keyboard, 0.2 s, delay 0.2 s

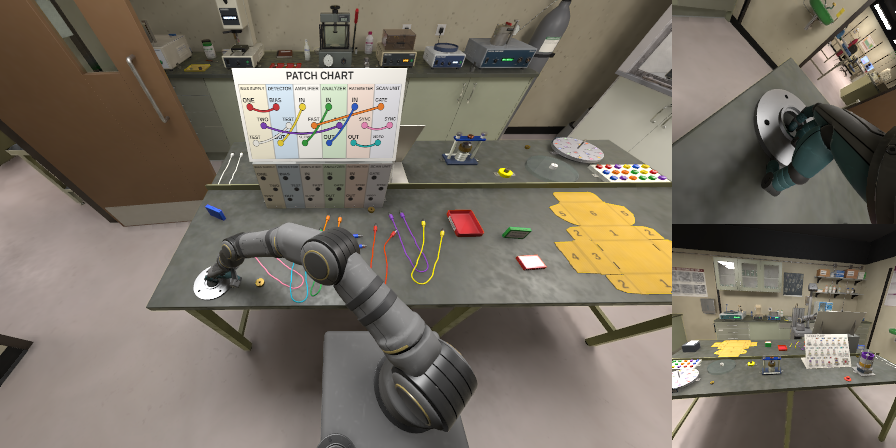R -359 689 328, 4 100 0, -100 4 2, 32, tips 13 9 91, 13 69 91, 5 37 62. Base. Head 0 50. Camera 688, 0 77 64, 100 0 0

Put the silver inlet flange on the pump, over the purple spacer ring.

> x13 thumb 1 11 -1 index 2 -11 -1
